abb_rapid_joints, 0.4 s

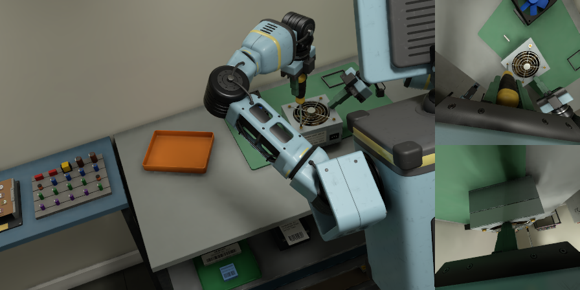R joints 82 24 -63 83 97 -58 -47, 552 21 113, 3 80 -60, -100 3 0, 0. L joints 139 33 -106 96 -68 86 95, 502 156 268, 1 -1 -100, 59 -81 1, 31. Torso joints 441. Base. Camera -572 575 1235, 69 -10 -71, -26 -96 -13
T_ROB_R: MoveAbsJ [81.6,23.9,-62.8,82.6,96.5,-57.6,-47.0], vmax, fine, tool0;
T_ROB_R: g_MoveTo 0.0;
T_ROB_L: MoveAbsJ [138.9,32.7,-105.9,95.7,-68.3,86.4,95.1], vmax, fine, tool0;
T_ROB_L: g_MoveTo 30.8;
Set_torso [441.5];
Set_base [0.0,0.0,0.0];

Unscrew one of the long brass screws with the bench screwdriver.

T_ROB_R: MoveAbsJ [81.7,23.6,-63.3,82.0,96.1,-57.9,-46.9], vmax, fine, tool0;
T_ROB_R: g_MoveTo 0.3;
T_ROB_L: MoveAbsJ [143.8,31.3,-112.6,96.4,-64.3,82.4,146.8], vmax, fine, tool0;
T_ROB_L: g_MoveTo 0.0;
Set_torso [440.6];
Set_base [-0.1,0.1,0.0];
